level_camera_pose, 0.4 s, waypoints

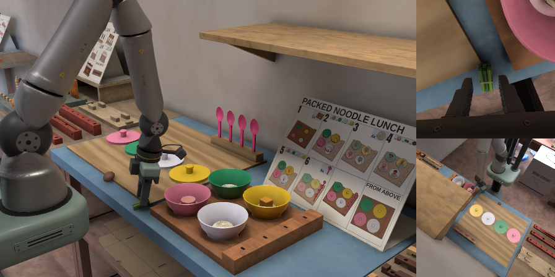R -193 614 1152, -20 98 2, 30 8 -95, 34. Base. Camera 650, -1 36 93, 100 2 0
R452654538480598502530508405034 B500500500

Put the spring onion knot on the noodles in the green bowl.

R451657538480598502530508405034
